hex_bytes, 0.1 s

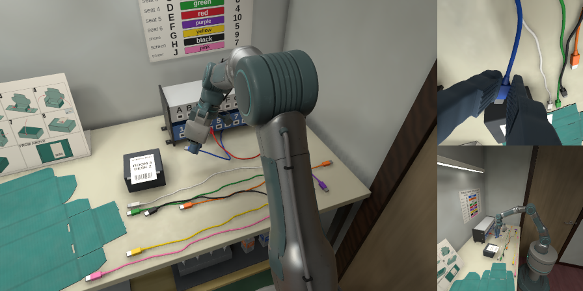R -90 622 681, -33 93 -15, -19 -22 -96, 12. Base. Camera 724, -1 67 75, 100 2 0

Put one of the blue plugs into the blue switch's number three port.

82B7878068477D18DAEE3800800800
